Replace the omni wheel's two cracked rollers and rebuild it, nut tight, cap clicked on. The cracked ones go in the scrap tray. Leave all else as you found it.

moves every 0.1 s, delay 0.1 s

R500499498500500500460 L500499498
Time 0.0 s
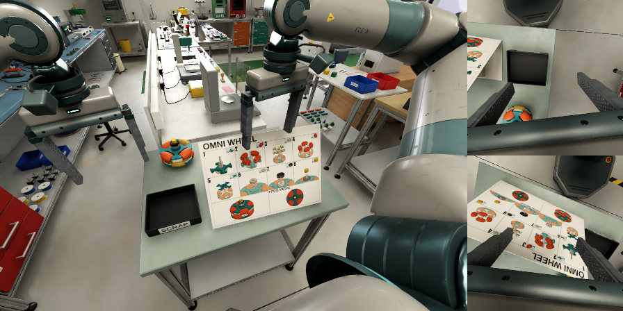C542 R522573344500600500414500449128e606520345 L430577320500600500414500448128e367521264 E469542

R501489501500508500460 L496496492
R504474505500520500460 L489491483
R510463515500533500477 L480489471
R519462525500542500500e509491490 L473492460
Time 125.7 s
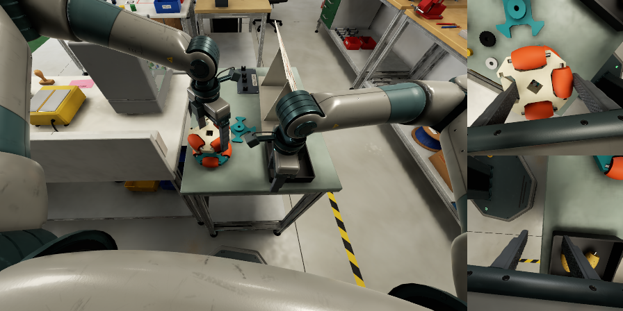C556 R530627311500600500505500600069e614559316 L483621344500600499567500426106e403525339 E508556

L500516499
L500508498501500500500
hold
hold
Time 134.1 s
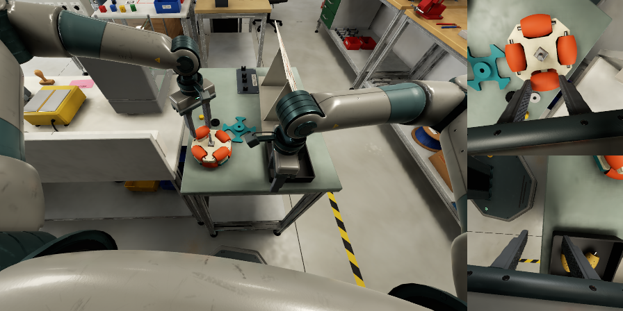C556 R530627311500600500505500600069e614559316 L470624358500600500426500433055e391533336 E508556

L500509499
L500513499
L500514498
L500510498
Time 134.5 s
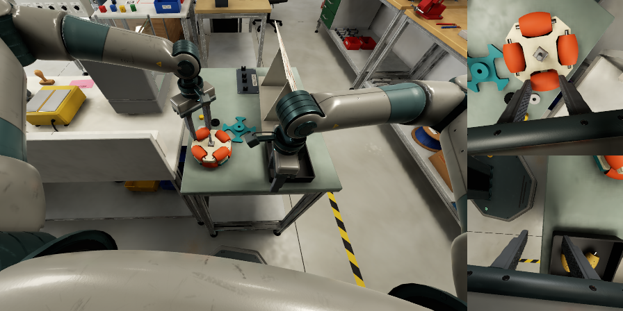C556 R530627311500600500505500600069e614559316 L470627358500600500426500433055e392534336 E508556

hold
hold
L500500499500500500517
hold
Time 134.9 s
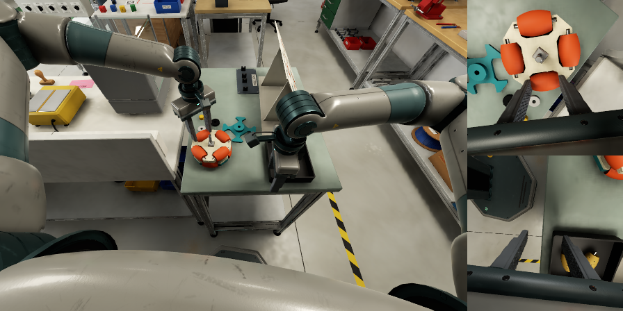C556 R530627311500600500505500600069e614559316 L470630358500600500426500433055e391536336 E508556

L500500499
hold
L501497498
L502484499500502500500
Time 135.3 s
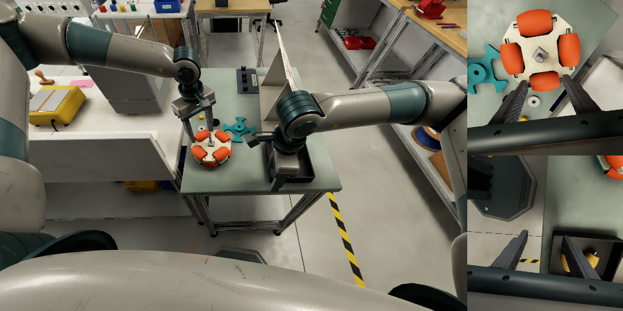C556 R530627311500600500505500600069e614559316 L470630358500600500426500433072e391536336 E508556

L506471502500506500490
L520469511500515500500
L536476520500524500500e536488515
L549490527500531500500
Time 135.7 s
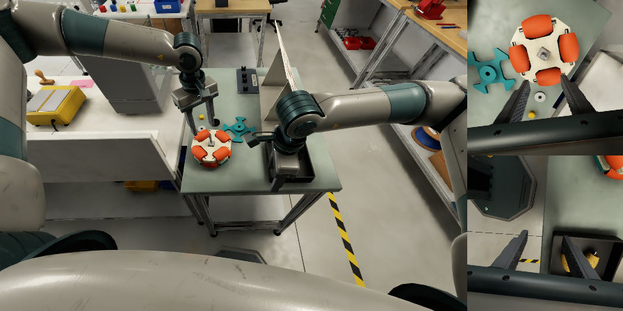C556 R530627311500600500505500600069e615559316 L474622360501600500419500442062e393533336 E508556

L553501531501533500500
L553512530501533500500
L550520529501533500500
L545528526501532500500
